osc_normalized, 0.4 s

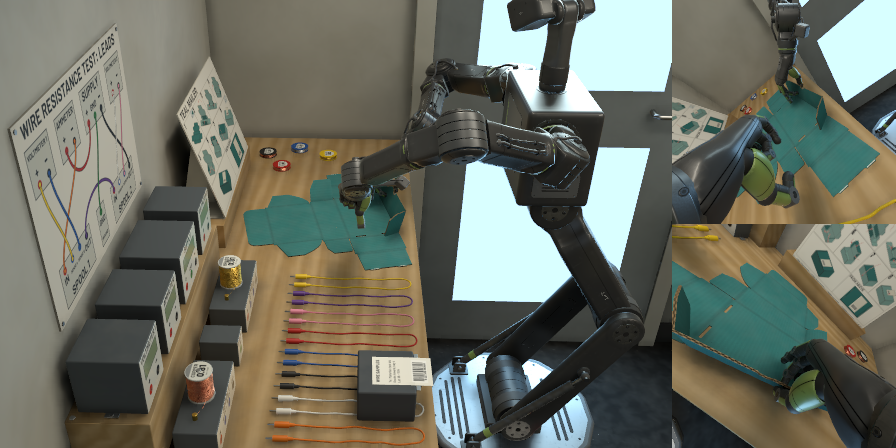R 390 -170 41, -1 -1 -100, 99 12 -1, 21, tips 16 35 123, 21 91 128, 8 49 125, -12 70 122, -28 81 109. L 462 106 129, 0 -14 -99, -1 99 -14, 28, tips 16 -17 107, 16 -77 108, 6 -43 74, -9 -41 66, -21 -39 59. Base. Camera 487 1630 1051, 2 -85 -53, -100 -3 0

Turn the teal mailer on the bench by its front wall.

[-0.006, 0.016, -0.004, 0.003, -0.005, -0.050, 0.89, 0.010, -0.002, 0.005, 0.000, 0.000, 0.000, 0.000, 0.000, 0.000, 0.000, 0.000, 0.000, 0.000, 0.000, 0.000, 0.001, 0.003, -0.001, 0.000, 0.000, 0.000, 0.41, 0.000, 0.000, 0.000, 0.000, 0.000, 0.000, 0.000, 0.000, 0.000, 0.000, 0.000, 0.000, 0.000, 0.000, 0.000, 0.000, 0.000, 0.000]
